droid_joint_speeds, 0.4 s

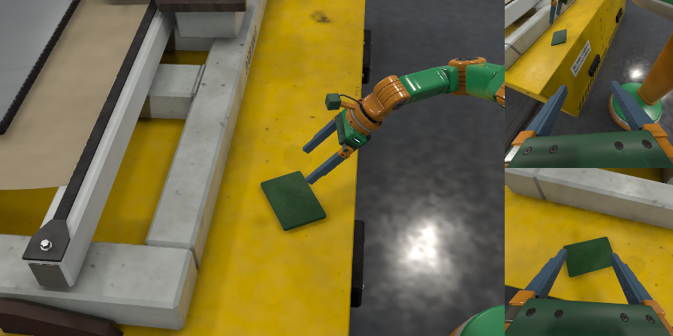R joints -44 47 52 126 -139 71 36, 306 -465 125, 54 -39 -74, -58 -81 0, 80. L joints 36 49 -27 108 112 -88 112, 301 68 186, -19 -79 -58, -94 31 -12, 80. Torso joints 614. Camera 896 244 1048, -38 -60 -71, -80 59 -7

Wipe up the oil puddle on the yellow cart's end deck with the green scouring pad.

done
